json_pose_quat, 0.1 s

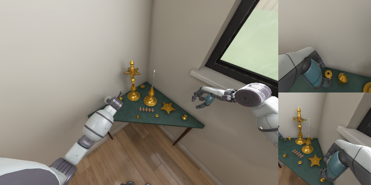R 538 -320 295, -5 28 -96, 98 19 1, 19, tips 22 31 153, 23 85 155, 9 55 93. L 670 301 48, 47 -11 -88, -23 -97 0, 26, tips 21 -26 153, 22 -91 155, 9 -54 93. Base. Head 6 48. Camera 134 8 805, 67 7 -74, 10 -100 0
{"right": {"position": [0.538, -0.320, 0.295], "rotation": [0.111, -0.628, -0.765, -0.094], "gripper": 0.019, "thumb": [0.022, 0.031, 0.153], "index": [0.023, 0.085, 0.155], "middle": [0.009, 0.055, 0.093]}, "left": {"position": [0.670, 0.301, 0.048], "rotation": [0.030, 0.962, -0.112, 0.247], "gripper": 0.026, "thumb": [0.021, -0.026, 0.153], "index": [0.022, -0.091, 0.155], "middle": [0.009, -0.054, 0.093]}, "base": [0.000, 0.000, 0.000], "head": [0.099, 0.839]}

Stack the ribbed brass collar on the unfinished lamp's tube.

{"right": {"position": [0.539, -0.320, 0.295], "gripper": 0.018, "thumb": [0.022, 0.030, 0.153]}, "left": {"position": [0.680, 0.298, 0.029], "rotation": [0.029, 0.962, -0.112, 0.248], "gripper": 0.027, "thumb": [0.021, -0.025, 0.153], "index": [0.021, -0.090, 0.155], "middle": [0.008, -0.054, 0.093]}, "head": [0.098, 0.839]}
